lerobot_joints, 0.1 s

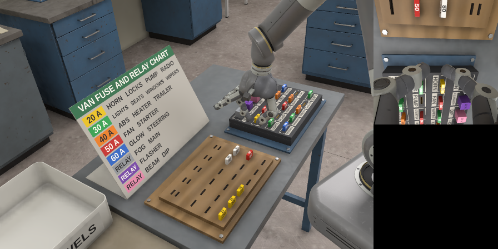R joints -4 14 -8 123 -4 43 -40, 516 -18 91, 10 3 -99, 94 33 11, 17, tips 0 -21 176, 30 124 158, 0 19 178, -30 122 159. Torso joints 723. Camera -207 689 799, 69 -43 -58, -58 -81 -9
{"j1.pos": -3.7, "j2.pos": 14.2, "j3.pos": -8.1, "j4.pos": 123.3, "j5.pos": -3.9, "j6.pos": 43.1, "j7.pos": -40.4, "grip.pos": 11, "thumb_x.pos": 0.0, "thumb_y.pos": -21.3, "thumb_z.pos": 175.6, "index_x.pos": 30.3, "index_y.pos": 124.0, "index_z.pos": 157.6, "middle_x.pos": 0.0, "middle_y.pos": 19.2, "middle_z.pos": 177.9, "ring_x.pos": -30.3, "ring_y.pos": 122.2, "ring_z.pos": 158.9, "t1.pos": 723.4}

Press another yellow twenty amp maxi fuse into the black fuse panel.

{"j1.pos": -8.6, "j2.pos": 10.4, "j3.pos": -7.0, "j4.pos": 128.7, "j5.pos": -5.2, "j6.pos": 41.2, "j7.pos": -32.8, "grip.pos": 12, "thumb_x.pos": 0.0, "thumb_y.pos": -21.5, "thumb_z.pos": 175.7, "index_x.pos": 30.3, "index_y.pos": 124.6, "index_z.pos": 157.4, "middle_x.pos": 0.0, "middle_y.pos": 18.8, "middle_z.pos": 178.0, "ring_x.pos": -30.3, "ring_y.pos": 124.5, "ring_z.pos": 156.9, "t1.pos": 723.4}
